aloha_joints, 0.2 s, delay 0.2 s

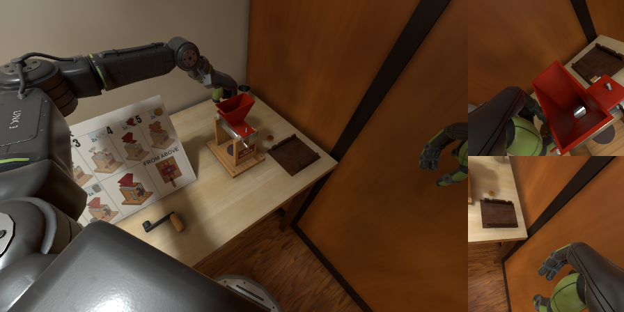R joints 106 61 -93 115 -96 77 -139, 453 -231 1091, -17 -5 -98, 95 25 -18, 28, tips 15 25 124, 24 68 125, 7 69 125, -10 40 66, -21 39 59. L joints 88 58 -93 85 94 -48 -9, 575 286 984, 1 0 -100, -82 57 0, 6, tips 22 -33 123, 15 -62 125, 7 -45 63, -10 -41 57, -22 -41 52. Torso joints 457. Base. Head 25 52. Camera 92 31 1419, 56 26 -79, 42 -91 0
[1.529, 1.007, -1.622, 1.491, 1.646, -0.837, -0.163, 0.06, 0.022, -0.033, 0.123, 0.015, -0.062, 0.125, 0.007, -0.045, 0.063, -0.010, -0.041, 0.057, -0.022, -0.041, 0.052, 1.857, 1.064, -1.620, 2.015, -1.671, 1.339, -2.418, 0.29, 0.015, 0.025, 0.124, 0.024, 0.068, 0.125, 0.007, 0.069, 0.125, -0.010, 0.040, 0.066, -0.021, 0.039, 0.059, 0.457, 0.000, 0.000, 0.000, 0.436, 0.906]

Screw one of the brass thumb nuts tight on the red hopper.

[1.467, 0.963, -1.524, 1.335, 1.887, -0.967, -0.644, 0.00, 0.018, -0.064, 0.108, 0.022, -0.028, 0.107, 0.007, -0.045, 0.063, -0.010, -0.044, 0.056, -0.022, -0.042, 0.051, 1.857, 1.061, -1.621, 2.014, -1.672, 1.340, -2.417, 0.29, 0.015, 0.025, 0.124, 0.024, 0.068, 0.126, 0.007, 0.069, 0.125, -0.010, 0.040, 0.065, -0.021, 0.039, 0.059, 0.458, 0.000, 0.000, 0.000, 0.435, 0.906]
